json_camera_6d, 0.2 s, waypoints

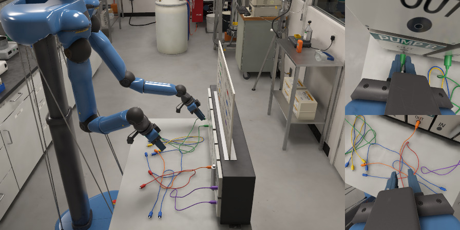R -56 143 1538, 46 62 64, 50 41 -76, 28. L 183 13 2051, 62 70 36, -4 49 -87, 14. Base. Camera 1094, -3 -87 -49
{"right": {"position": [-0.056, 0.143, 1.538], "rotation": [0.734, -0.668, 0.126, 0.504, 0.411, -0.760], "gripper": 0.028}, "left": {"position": [0.183, 0.013, 2.051], "rotation": [0.786, -0.523, -0.330, -0.042, 0.487, -0.872], "gripper": 0.014}, "base": [0.000, 0.000, 0.000]}

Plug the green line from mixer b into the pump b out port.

{"right": {"position": [-0.056, 0.142, 1.538], "rotation": [0.734, -0.668, 0.126, 0.504, 0.411, -0.760], "gripper": 0.028}, "left": {"position": [0.193, 0.014, 2.051], "rotation": [0.789, -0.519, -0.329, -0.042, 0.490, -0.871], "gripper": 0.000}, "base": [0.000, 0.000, 0.000]}
